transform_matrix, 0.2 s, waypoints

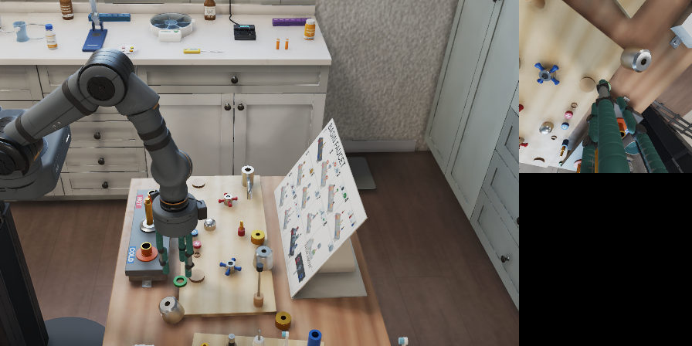R 450 -191 73, 0 0 -100, -24 -97 0, 48. Base. Camera 532 -1168 1093, 9 79 -60, 100 -8 4
matrix: 0.970 -0.241 0.001 0.450 -0.241 -0.970 0.000 -0.191 0.001 0.000 -1.000 0.073; gripper: 0.048
base: 0.000 0.000 0.000

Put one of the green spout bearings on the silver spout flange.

matrix: 0.970 -0.242 0.002 0.450 -0.242 -0.970 0.000 -0.191 0.002 0.000 -1.000 0.070
